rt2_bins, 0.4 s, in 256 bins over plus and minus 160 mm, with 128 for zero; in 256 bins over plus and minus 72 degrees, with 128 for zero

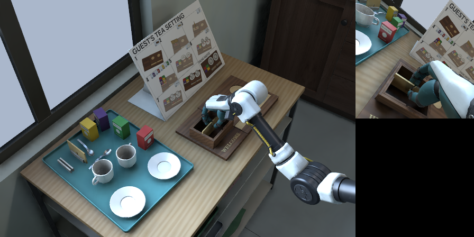R 730 -232 65, 9 5 -99, 99 12 10, 16, tips 15 31 124, 23 62 125, 7 62 125, -10 40 63, -22 40 55. Base. Camera 177 518 1061, 48 -50 -72, -73 -68 -1

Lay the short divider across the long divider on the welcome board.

0 129 128 153 128 128 128 212 128 128 128 128 128 128 128 128 128 128 128 129 128 128 130 128 128 128
